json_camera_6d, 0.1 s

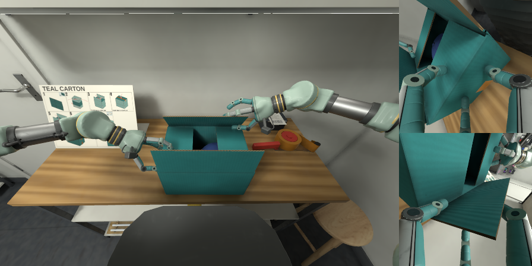R 122 -62 559, -84 21 50, -43 -82 -38, 77, tips 0 -46 147, 38 25 147, -42 24 147. L -131 82 525, 77 45 46, -31 89 -34, 80, tips 0 48 146, 41 -23 147, -42 -25 146. Base. Head 0 45. Camera 1367, 0 -71 -71
{"right": {"position": [0.122, -0.062, 0.559], "rotation": [-0.330, 0.540, -0.775, -0.433, -0.816, -0.384], "gripper": 0.077, "thumb": [0.000, -0.046, 0.147], "index": [0.038, 0.025, 0.147], "middle": [-0.042, 0.024, 0.147]}, "left": {"position": [-0.131, 0.082, 0.525], "rotation": [0.561, -0.121, -0.819, -0.312, 0.886, -0.344], "gripper": 0.080, "thumb": [0.000, 0.048, 0.146], "index": [0.041, -0.023, 0.147], "middle": [-0.042, -0.025, 0.146]}, "base": [0.000, 0.000, 0.000], "head": [0.000, 0.780]}

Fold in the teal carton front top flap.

{"right": {"position": [0.122, -0.049, 0.548], "rotation": [-0.249, 0.750, -0.613, -0.515, -0.638, -0.572], "gripper": 0.085, "thumb": [0.000, -0.053, 0.147], "index": [0.046, 0.022, 0.146], "middle": [-0.041, 0.024, 0.147]}, "left": {"position": [-0.130, 0.085, 0.527], "rotation": [0.558, -0.122, -0.821, -0.319, 0.881, -0.348], "gripper": 0.065, "thumb": [0.000, 0.049, 0.147], "index": [0.028, -0.018, 0.145], "middle": [-0.036, -0.025, 0.147]}, "base": [0.000, 0.000, 0.000], "head": [-0.002, 0.780]}
